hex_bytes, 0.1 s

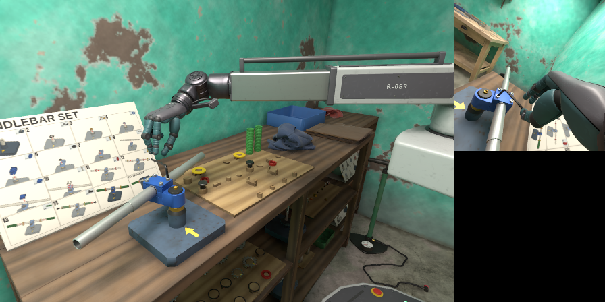R -170 246 642, -16 92 -35, -61 -37 -70, 18, tips 15 31 122, 24 64 123, 6 64 123, -8 31 78, -18 32 70. Base. Camera 433, 1 36 93, 100 -2 0

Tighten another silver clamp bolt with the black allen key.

7FF81D8038BC7DF86CCE5800800800800800800800800800800800800800800800800800800
